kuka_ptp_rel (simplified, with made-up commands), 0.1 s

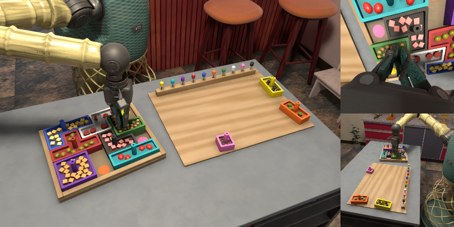R joints 147 70 32 126 -77 -79 93, 557 -391 85, -1 0 -100, -73 -68 0, 10. Torso joints 559. Base. Camera 1127 -778 748, -49 53 -69, 73 69 2

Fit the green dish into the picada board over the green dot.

PTP_REL {A1 -0.19, A2 -0.05, A3 -0.12, A4 0.03, A5 -0.18, A6 0.26, A7 0.06}
GRIP(6.0)
